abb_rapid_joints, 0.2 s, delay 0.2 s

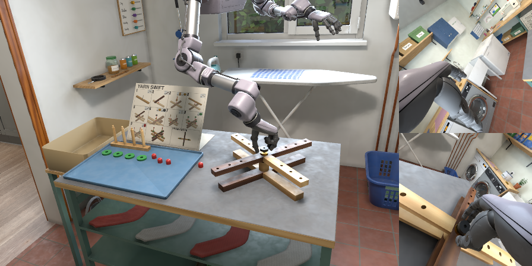R joints 2 27 77 62 -67 -75, 411 -377 118, 1 -2 -100, 52 86 -1, 40, tips 15 19 124, 23 75 125, 5 75 125, -11 40 66, -27 38 59. L joints -32 61 139 13 -36 27, 419 317 436, 42 2 -91, -80 47 -36, 96, tips 15 12 123, 26 -105 124, 5 -106 125, -16 -106 122, -40 -102 103. Torso joints 730. Base. Camera 886 -1393 691, -56 72 -41, 81 58 -7
T_ROB_R: MoveAbsJ [2.2,26.6,77.4,62.2,-67.0,-74.9], vmax, fine, tool0;
T_ROB_R: g_MoveTo 40.4;
T_ROB_R: Set_thumb [14.8,19.2,124.3];
T_ROB_R: Set_index [23.0,74.5,125.2];
T_ROB_R: Set_middle [5.0,74.6,125.2];
T_ROB_R: Set_ring [-11.3,40.0,66.0];
T_ROB_R: Set_little [-27.1,37.7,59.4];
T_ROB_L: MoveAbsJ [-31.8,60.8,138.7,12.6,-35.6,27.4], vmax, fine, tool0;
T_ROB_L: g_MoveTo 96.0;
T_ROB_L: Set_thumb [15.0,12.0,123.1];
T_ROB_L: Set_index [25.9,-105.4,124.4];
T_ROB_L: Set_middle [5.0,-106.2,125.3];
T_ROB_L: Set_ring [-16.1,-106.3,121.7];
T_ROB_L: Set_little [-39.7,-102.0,103.2];
Set_torso [729.7];
Set_base [0.0,0.0,0.0];

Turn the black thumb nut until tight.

T_ROB_R: MoveAbsJ [22.8,21.1,51.1,52.1,-95.1,-121.5], vmax, fine, tool0;
T_ROB_R: g_MoveTo 40.2;
T_ROB_R: Set_thumb [14.4,18.9,124.3];
T_ROB_R: Set_index [22.7,74.9,125.7];
T_ROB_R: Set_middle [5.0,74.0,124.9];
T_ROB_R: Set_ring [-11.5,40.0,66.1];
T_ROB_R: Set_little [-27.4,37.8,58.8];
T_ROB_L: MoveAbsJ [-31.9,61.0,138.7,12.4,-35.5,27.7], vmax, fine, tool0;
Set_base [0.0,0.1,0.0];
